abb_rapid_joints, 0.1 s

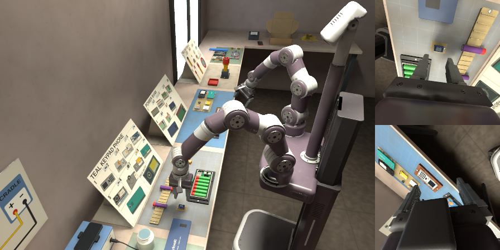R joints 29 -5 33 110 0 18 88, 401 -375 945, 35 -19 -91, -82 41 -40, 94. L joints 32 23 27 88 0 42 -108, 407 409 864, -1 0 -100, 97 24 -1, 44. Torso joints 622. Base. Camera -9 1114 1795, 39 -73 -56, -89 -46 -2
T_ROB_R: MoveAbsJ [28.8,-5.2,33.2,109.9,0.3,18.1,87.7], vmax, fine, tool0;
T_ROB_R: g_MoveTo 94.0;
T_ROB_L: MoveAbsJ [32.4,22.7,27.5,88.3,0.0,42.0,-108.4], vmax, fine, tool0;
T_ROB_L: g_MoveTo 43.9;
Set_torso [622.5];
Set_base [0.0,0.0,0.0];

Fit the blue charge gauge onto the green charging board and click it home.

T_ROB_R: MoveAbsJ [28.8,-5.2,33.2,109.9,0.1,18.2,87.9], vmax, fine, tool0;
T_ROB_L: MoveAbsJ [33.3,24.0,27.9,87.6,0.0,40.9,-109.3], vmax, fine, tool0;
Set_base [0.1,0.1,0.0];
